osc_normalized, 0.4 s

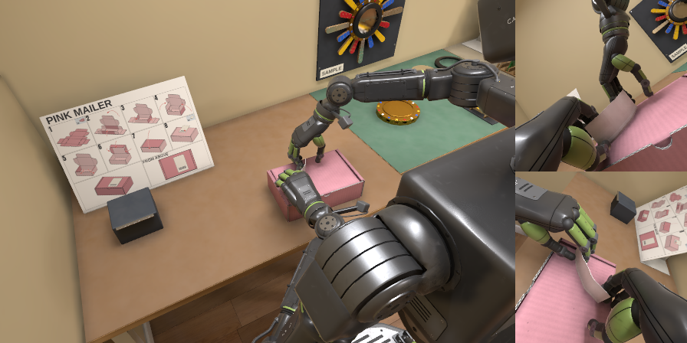R 520 3 92, -9 -11 -99, 28 95 -13, 33, tips 15 25 124, 21 72 125, 4 74 126, -13 71 122, -28 72 109. L 457 91 85, 70 -1 -72, -72 0 -70, 15, tips 15 -36 122, 21 -66 125, 4 -66 125, -13 -67 121, -27 -69 109. Base. Camera -115 400 786, 67 -25 -70, -41 -91 -8

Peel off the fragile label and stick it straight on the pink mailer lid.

[-0.085, 0.103, 0.108, 0.097, -0.109, -0.372, 0.61, -0.001, -0.017, 0.008, 0.000, -0.004, 0.002, -0.002, -0.007, -0.003, 0.000, 0.000, 0.000, 0.000, 0.000, 0.000, 0.000, 0.000, 0.000, 0.000, 0.000, 0.000, 0.08, 0.000, 0.041, 0.002, 0.000, 0.000, 0.000, 0.000, 0.000, 0.000, 0.000, 0.000, 0.000, 0.000, 0.000, 0.000, 0.000, 0.000, 0.000]
